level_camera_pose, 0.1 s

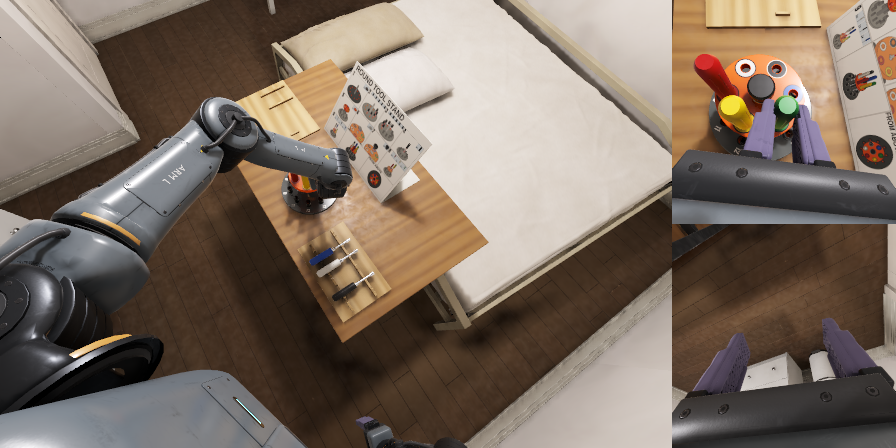R 77 843 -239, -24 97 -6, 27 0 -96, 80. L -55 825 507, -21 73 65, 95 0 31, 23. Base. Camera 1014, 0 93 36, 100 0 0
R519711190476597494527500404080 L486706377479573565595500531023 B500500500

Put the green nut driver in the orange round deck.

L486707377479573565595500531000
